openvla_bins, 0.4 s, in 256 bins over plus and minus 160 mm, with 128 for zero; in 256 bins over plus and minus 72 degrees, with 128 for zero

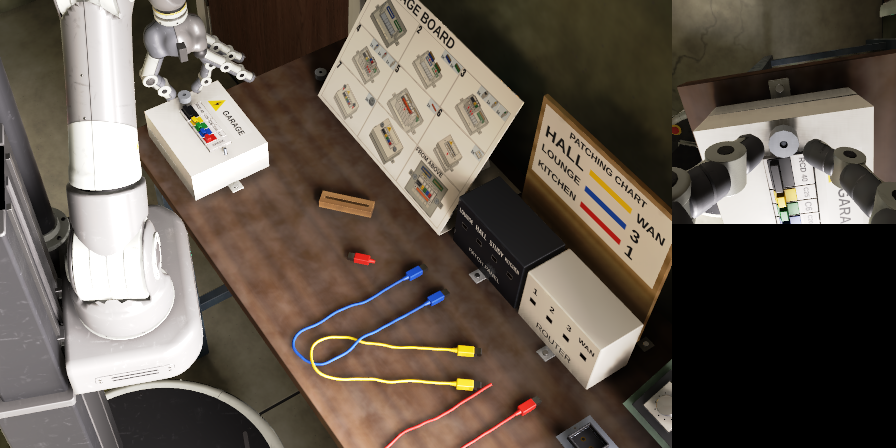R -292 -262 1999, 0 62 79, 93 -28 22, 29, tips 0 -27 176, 30 122 159, 0 25 178, -30 124 158. Camera 1521, 0 -62 -79

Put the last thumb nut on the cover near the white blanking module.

128 126 124 128 128 128 49 128 128 128 128 129 127 128 128 128 128 127 128
